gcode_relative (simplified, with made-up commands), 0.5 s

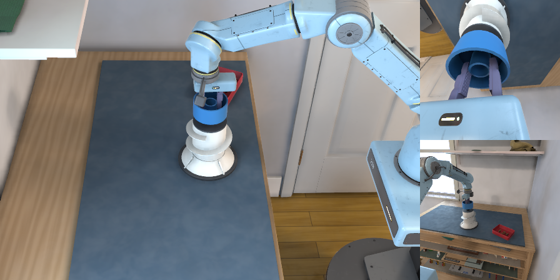R 671 -72 217, 0 0 -100, 100 6 0, 33. Base. Camera 732 1052 1158, -5 -72 -69, -100 4 4

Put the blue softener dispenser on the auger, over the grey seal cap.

G91 G1 X0.0 Y0.4 Z-12.7 A0.0 B0.0 C0.0 S0.0
